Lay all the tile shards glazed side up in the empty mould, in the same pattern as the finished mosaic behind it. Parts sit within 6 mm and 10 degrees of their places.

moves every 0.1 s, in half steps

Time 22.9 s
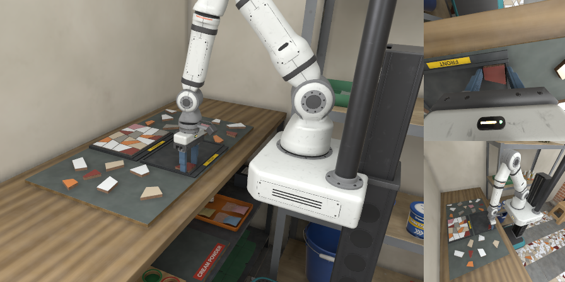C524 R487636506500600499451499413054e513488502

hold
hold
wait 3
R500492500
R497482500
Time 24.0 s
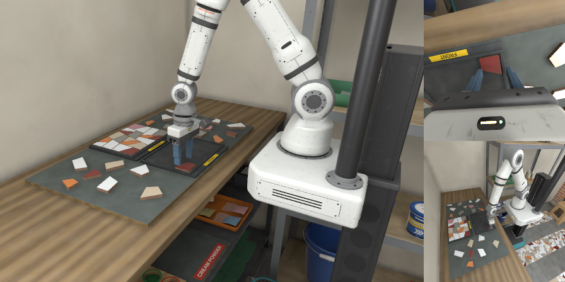C524 R482630506500600500447500415053e516485500

R388490505501538498500
R381496505501540498500
R378500505500540500500
R380502507499538502500
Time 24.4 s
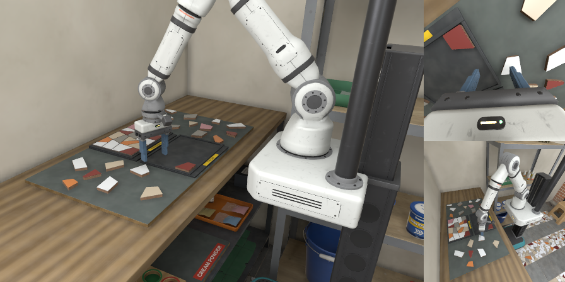C524 R458628507501600500426501433068e507492500

R381510505499538502500
R385516503500538500500
R402518503500534500500
R422518504500526500500
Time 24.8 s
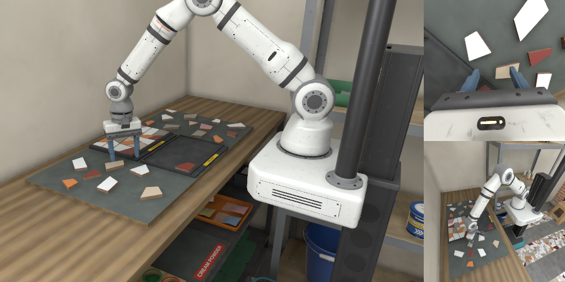C524 R432631508501600500409501458068e495505500

R450516503500516503500
R474512501500508503500
R490506500
hold
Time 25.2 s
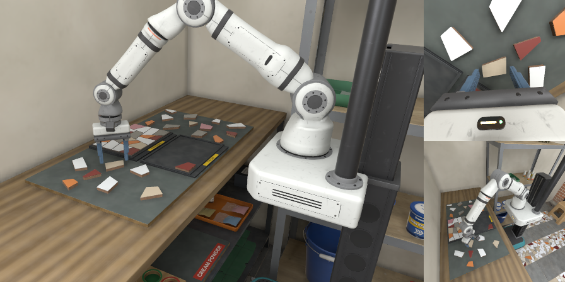C524 R425634509501600500406501465068e491511501

hold
hold
hold
R503506500
R503514500
